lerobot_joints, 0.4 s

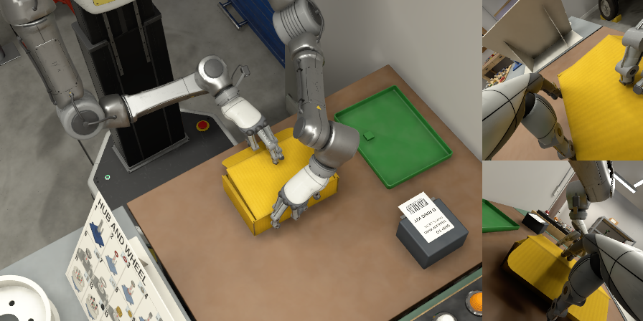R joints 22 7 -79 90 -42 -79 89, 489 111 81, 45 4 -89, 89 7 45, 101, tips 9 -8 134, 26 108 136, 7 110 136, -11 45 65. L joints 38 18 -30 71 64 -74 -56, 661 86 63, 0 0 -100, -8 100 0, 102, tips 9 10 133, 25 -104 137, 7 -113 135, -11 -44 71. Torso joints 896. Base. Camera 1364 -413 1646, -47 25 -85, 53 84 -5
{"right_j1.pos": 21.9, "right_j2.pos": 6.9, "right_j3.pos": -79.4, "right_j4.pos": 89.6, "right_j5.pos": -42.3, "right_j6.pos": -78.6, "right_j7.pos": 89.1, "right_grip.pos": 98, "right_thumb_x.pos": 9.0, "right_thumb_y.pos": -8.3, "right_thumb_z.pos": 133.5, "right_index_x.pos": 25.7, "right_index_y.pos": 108.4, "right_index_z.pos": 136.2, "right_middle_x.pos": 6.9, "right_middle_y.pos": 110.0, "right_middle_z.pos": 136.3, "right_ring_x.pos": -11.3, "right_ring_y.pos": 44.8, "right_ring_z.pos": 65.3, "left_j1.pos": 38.4, "left_j2.pos": 17.7, "left_j3.pos": -30.3, "left_j4.pos": 71.4, "left_j5.pos": 64.4, "left_j6.pos": -73.9, "left_j7.pos": -56.1, "left_grip.pos": 99, "left_thumb_x.pos": 8.8, "left_thumb_y.pos": 10.1, "left_thumb_z.pos": 132.7, "left_index_x.pos": 24.8, "left_index_y.pos": -104.1, "left_index_z.pos": 136.6, "left_middle_x.pos": 6.7, "left_middle_y.pos": -112.7, "left_middle_z.pos": 135.3, "left_ring_x.pos": -10.7, "left_ring_y.pos": -43.6, "left_ring_z.pos": 71.3, "t1.pos": 895.7, "forward.pos": 0.0, "left.pos": 0.0, "turn_left.pos": 0.0}

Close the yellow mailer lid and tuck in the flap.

{"right_j1.pos": 24.4, "right_j2.pos": 7.1, "right_j3.pos": -77.7, "right_j4.pos": 89.2, "right_j5.pos": -39.4, "right_j6.pos": -77.8, "right_j7.pos": 88.1, "right_grip.pos": 98, "right_thumb_x.pos": 9.2, "right_thumb_y.pos": -8.1, "right_thumb_z.pos": 133.7, "right_index_x.pos": 25.7, "right_index_y.pos": 108.0, "right_index_z.pos": 136.3, "right_middle_x.pos": 6.8, "right_middle_y.pos": 110.0, "right_middle_z.pos": 136.5, "right_ring_x.pos": -11.4, "right_ring_y.pos": 44.8, "right_ring_z.pos": 65.3, "left_j1.pos": 38.4, "left_j2.pos": 17.7, "left_j3.pos": -30.4, "left_j4.pos": 71.1, "left_j5.pos": 64.4, "left_j6.pos": -73.8, "left_j7.pos": -56.4, "left_grip.pos": 100, "left_thumb_x.pos": 9.1, "left_thumb_y.pos": 9.6, "left_thumb_z.pos": 133.1, "left_index_x.pos": 24.9, "left_index_y.pos": -104.2, "left_index_z.pos": 137.2, "left_middle_x.pos": 6.6, "left_middle_y.pos": -113.0, "left_middle_z.pos": 135.3, "left_ring_x.pos": -10.6, "left_ring_y.pos": -43.4, "left_ring_z.pos": 70.6, "t1.pos": 897.0, "forward.pos": 0.0, "left.pos": -0.1, "turn_left.pos": 0.0}
